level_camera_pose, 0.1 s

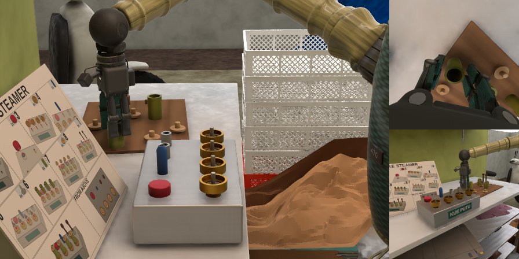R -193 520 1417, 0 100 0, -40 0 92, 52. Camera 581, -1 35 94, 100 2 0
R452630604500600500460500592052

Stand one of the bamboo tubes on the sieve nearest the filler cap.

R452630604500600501460500592032
